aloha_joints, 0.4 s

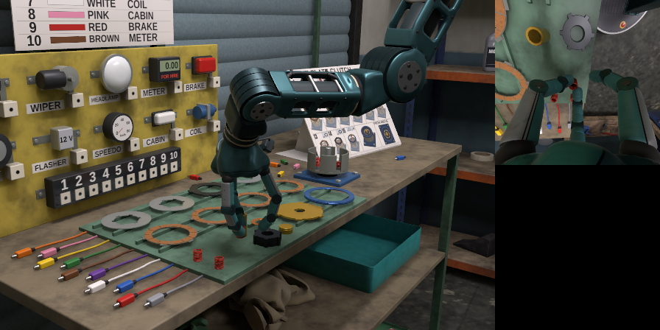R joints -62 24 69 -38 -95 -95, 326 342 68, -7 -4 -100, -89 44 5, 25, tips 0 -16 153, 26 15 152, -15 8 155. Torso joints 837. Base. Camera -205 1055 414, 57 -78 -26, -80 -60 1
[-1.090, 0.411, 1.211, -0.656, -1.653, -1.662, 0.17, 0.000, -0.016, 0.153, 0.026, 0.015, 0.152, -0.015, 0.008, 0.155, 0.837, 0.000, 0.000, 0.000]

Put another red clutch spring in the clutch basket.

[-0.934, 0.277, 1.511, -0.671, -1.838, -1.703, 0.07, 0.000, -0.014, 0.153, 0.027, 0.015, 0.153, -0.011, 0.007, 0.154, 0.837, 0.000, 0.000, 0.000]
